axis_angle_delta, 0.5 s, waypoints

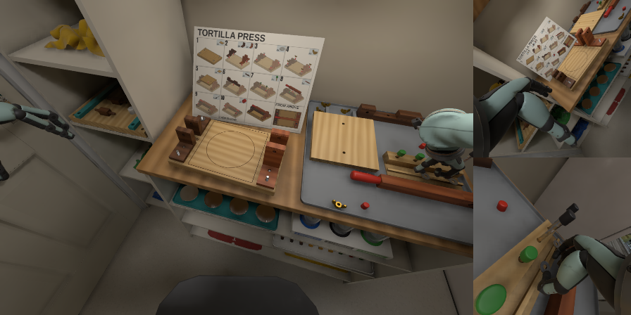R 445 -558 26, 0 0 -100, -26 -97 0, 17, tips 14 19 91, 14 60 92, 5 37 62. L 330 325 263, 0 0 -100, -87 50 0, 81, tips 13 10 103, 18 -89 104, 3 -90 105. Base. Camera 144 1 498, 61 1 -79, 1 -100 0

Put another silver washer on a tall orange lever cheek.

right position: 0.0 -0.1 -1.3; gripper: 1.6; thumb: 0.0 0.1 0.0; index: 0.0 -0.2 0.0; middle: 0.0 0.0 0.0
left position: 0.0 0.0 0.0; rotation: 0.95 0.31 -0.06 0.1
base: 0.0 0.0 0.0
